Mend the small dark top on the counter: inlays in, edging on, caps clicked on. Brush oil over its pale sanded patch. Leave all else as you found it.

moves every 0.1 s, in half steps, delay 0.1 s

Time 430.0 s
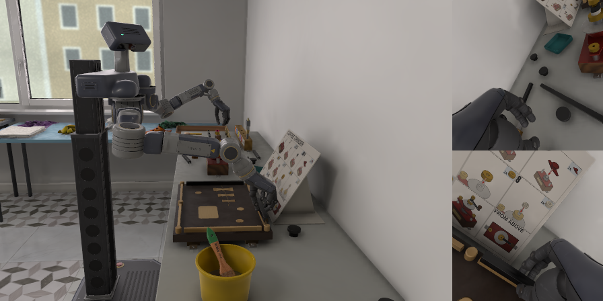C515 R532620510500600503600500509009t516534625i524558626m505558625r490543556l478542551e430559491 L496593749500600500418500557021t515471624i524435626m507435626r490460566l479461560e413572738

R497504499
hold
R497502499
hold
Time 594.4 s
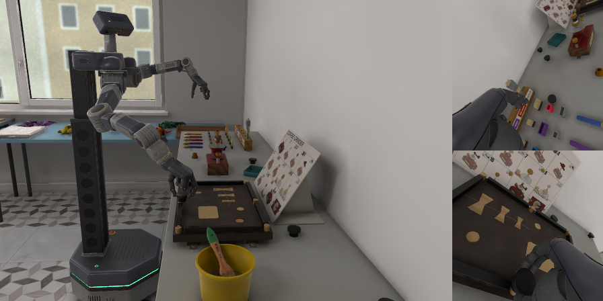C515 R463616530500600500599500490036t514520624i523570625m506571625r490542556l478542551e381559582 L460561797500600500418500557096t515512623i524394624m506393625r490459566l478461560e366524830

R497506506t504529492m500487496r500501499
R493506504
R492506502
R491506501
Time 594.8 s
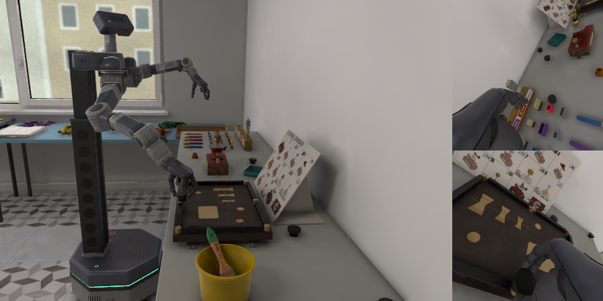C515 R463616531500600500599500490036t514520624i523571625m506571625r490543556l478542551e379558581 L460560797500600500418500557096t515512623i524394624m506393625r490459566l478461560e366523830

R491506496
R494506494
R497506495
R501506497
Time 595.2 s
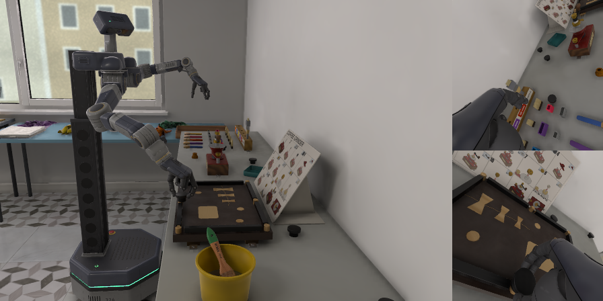C515 R463616530500600500599500490036t516520624i523571625m507571625r490543556l478542551e380558581 L460560797500600500418500557096t515512623i524394624m506393625r490459566l478461560e365523830

R503506498
R503506501
R502506503
R499510503
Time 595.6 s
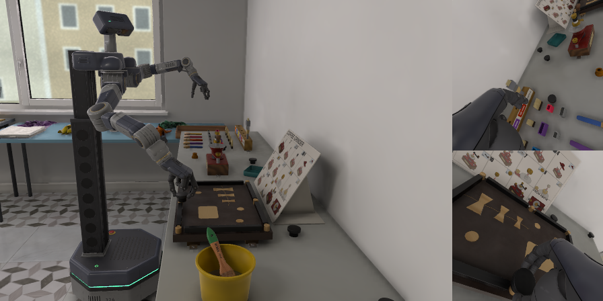C515 R463616530500600500599500489036t516520624i523571625m507571625r490543556l478542551e381558581 L460560797500600500418500557096t515512623i524394624m506393625r490459566l478461560e366523830

R495512503
R495512503
hold
hold
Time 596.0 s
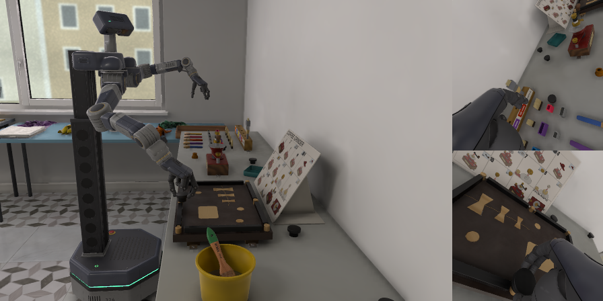C515 R463616530500600500599500490036t515520624i523571625m506571625r490543556l478542551e380558581 L460560797500600500418500557096t515512623i524394624m506393625r490459566l478461560e366523830

R497504502
R497494502
R496490500
R497488499
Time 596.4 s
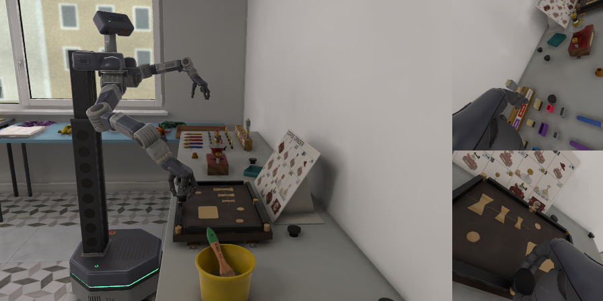C515 R463616530500600500599500490036t516520624i523571625m507571625r490543556l478542551e380558581 L460560797500600500418500557096t515512623i524394624m506393625r490459566l478461560e366524830

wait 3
R498498501
hold
hold
R498500501
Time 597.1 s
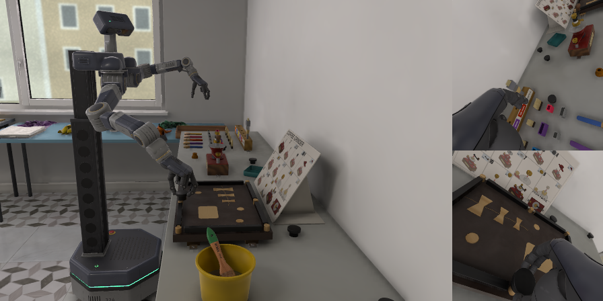C515 R463615530500600500599500490036t516520624i523571625m507571625r490543556l478542551e379557581 L460560797500600500418500557096t515512623i524394624m506393625r490459566l478461560e365523830

R498504501
R498506501
R498508501t501529492
R499508503
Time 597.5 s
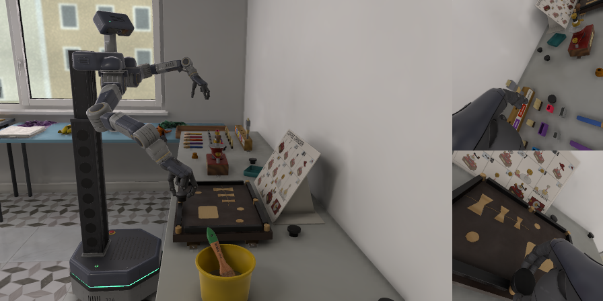C515 R463616530500600500599500490036t516520624i523571625m507571625r490543556l478542551e380558581 L460560797500600500418500557096t515512623i524394624m506393625r490459566l478461560e365523830

R497510502
R497512502
R498514501
hold
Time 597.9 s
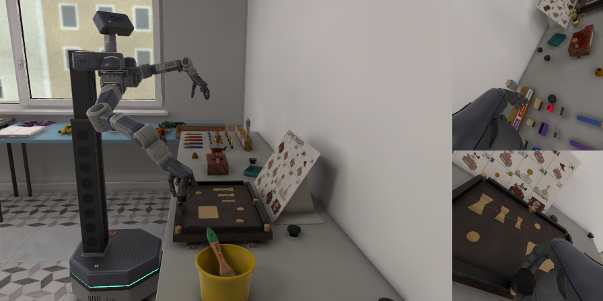C515 R463616530501600500599499489036t514520624i523571625m507571625r490543556l478542551e380558581 L460560797500600500418501557096t515512623i524394624m506393625r490459566l478461560e366523830

hold
R501508502
R504506502
R503506505t504529492
R498506508
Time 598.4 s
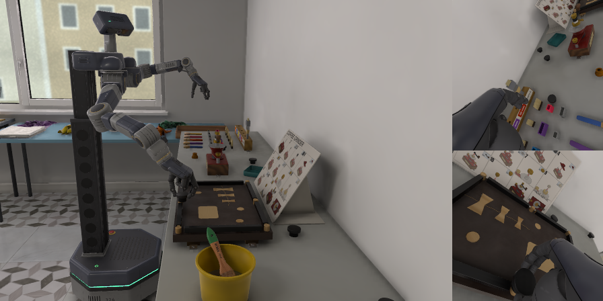C515 R463616531500600500599500489036t514520624i523570625m507571625r490543556l478542551e380558581 L460560797500600500418500557096t515512623i524394624m506393625r490459566l478461560e366523830

R491506508
R488506503
R487506498
R488506495
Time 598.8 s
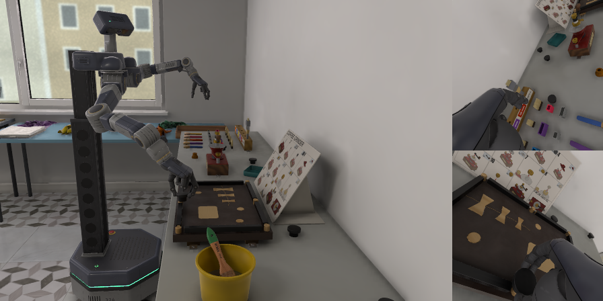C515 R463616531501600500599499490036t514521624i523571625m506572625r490543556l478542551e379559581 L460560797500600500418500557096t515512623i524394624m506393625r490459566l478461560e365523830

R490506492
R497506490
R503506494
R505506497
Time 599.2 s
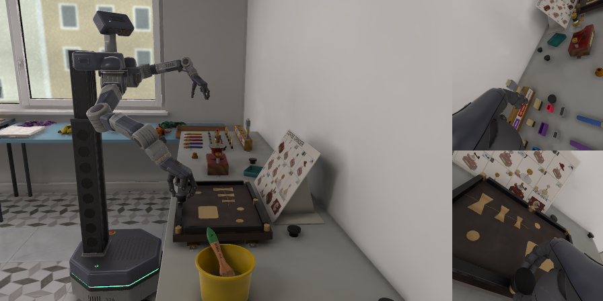C515 R462616530501600500599499490036t516520624i524571625m507572625r490543556l478542551e380558581 L460560797500600500418501557096t515512623i524394624m506393625r490459566l478461560e365523830

R505506501
R506506506
R500510507
R493512504
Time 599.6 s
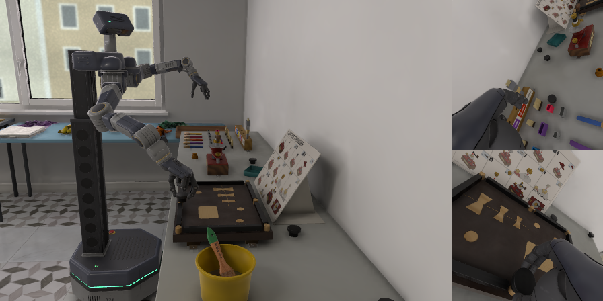C515 R463616530500600500599500489036t515520624i523571625m507571625r490543556l478542551e381558581 L460560797500600500418500557096t515512623i524394624m506393625r490459566l478461560e366523830

hold
R495514503
hold
hold
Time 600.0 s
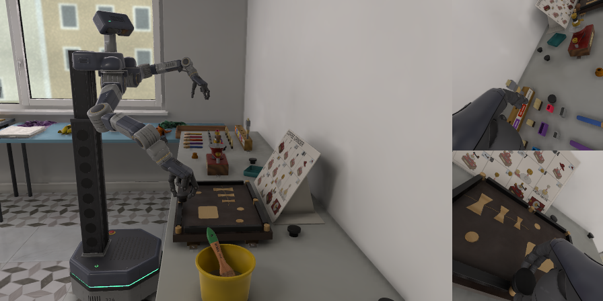C515 R463616530501600500599499490036t515520624i523571625m507572625r490543556l478542551e380559582 L460560797500600500418500557096t515512623i524394624m506393625r490459566l478461560e366523830

R494504501
R494494501
R496490500
R497488502
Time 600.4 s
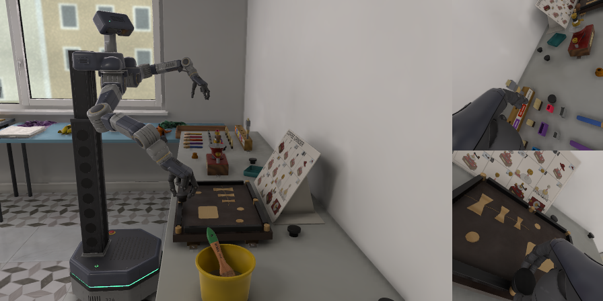C515 R463616530500600500599500490036t515520624i523571625m507572625r490543556l478542551e380558581 L460561797500600500418500557096t515512623i524394624m506393625r490459566l478461560e366523830

R497490502
hold
hold
hold
